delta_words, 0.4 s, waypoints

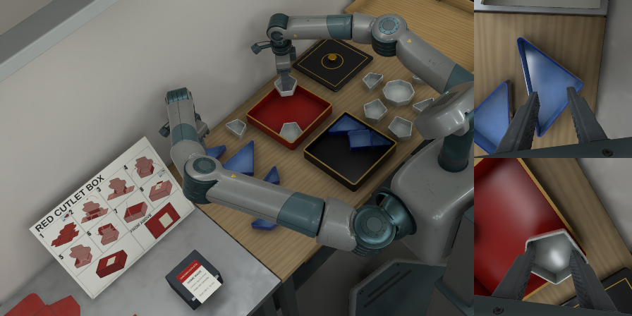R -50 1459 1371, 0 100 0, -2 0 100, 51. L -358 1471 1116, 0 100 0, -81 0 59, 42. Base. Camera 2419, -12 80 59, 99 15 0

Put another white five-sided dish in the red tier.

R right 1 down 3 tipaway 0 open 3 L down 4 tipaway 0 B500500500
